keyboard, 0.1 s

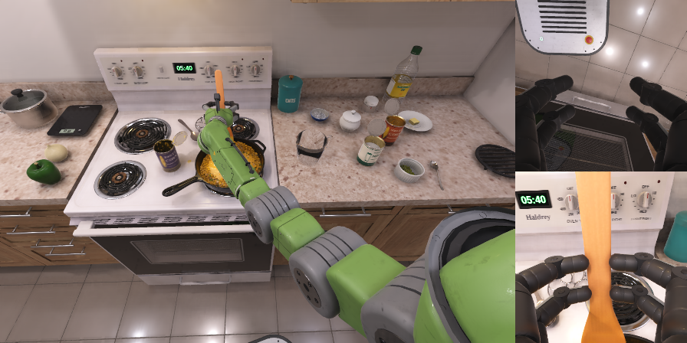R -129 540 764, -1 26 97, 100 0 1, 18, tips 18 -18 130, 18 15 129, -18 16 129, -18 -18 130. L -224 813 -8, 0 100 0, -95 0 -30, 59, tips 18 38 147, 18 -38 147, -18 -38 147, -18 38 147. Base. Head -18 50. Camera 1639, 0 77 64, 100 0 0

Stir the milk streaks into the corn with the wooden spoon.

R> a9 s21 x15 middle -1 0 1 ring -1 0 -1
